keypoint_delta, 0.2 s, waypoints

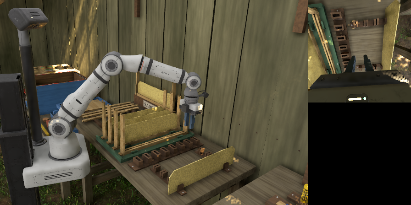R 189 538 1163, 0 100 0, 59 0 -81, 24. Base. Camera 748, 1 34 94, 100 -3 0

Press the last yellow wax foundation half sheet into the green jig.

R500500500500501500500500500 B500500500
